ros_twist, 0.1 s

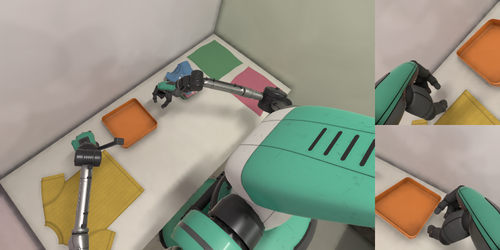R 541 -95 163, 1 37 -93, 99 14 7, 14, tips 15 27 124, 15 67 125, 6 43 74, -10 41 66, -21 40 59. L 558 230 159, 7 1 -100, -97 25 -6, 13, tips 15 -27 124, 15 -67 125, 6 -44 74, -10 -40 66, -21 -39 60. Base. Camera 134 261 992, 26 -39 -88, -71 -69 10

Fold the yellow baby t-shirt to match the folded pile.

right_twist: {linear: {x: 0.000, y: 0.000, z: 0.000}, angular: {x: 0.00, y: 0.00, z: 0.00}}
right_gripper: {position: 0.014}
right_thumb: {thumb_x: 0.000, thumb_y: 0.000, thumb_z: 0.000}
right_index: {index_x: 0.000, index_y: 0.000, index_z: 0.000}
right_middle: {middle_x: 0.000, middle_y: 0.000, middle_z: 0.000}
right_ring: {ring_x: 0.000, ring_y: 0.000, ring_z: 0.000}
right_little: {little_x: 0.000, little_y: 0.000, little_z: 0.000}
left_twist: {linear: {x: 0.000, y: 0.000, z: 0.000}, angular: {x: 0.00, y: 0.00, z: 0.00}}
left_gripper: {position: 0.013}
left_thumb: {thumb_x: 0.000, thumb_y: 0.000, thumb_z: 0.000}
left_index: {index_x: 0.000, index_y: 0.000, index_z: 0.000}
left_middle: {middle_x: 0.000, middle_y: 0.000, middle_z: 0.000}
left_ring: {ring_x: 0.000, ring_y: 0.000, ring_z: 0.000}
left_little: {little_x: 0.000, little_y: 0.000, little_z: 0.000}
cmd_vel: {linear: {x: 0.000, y: 0.040}, angular: {z: 0.00}}
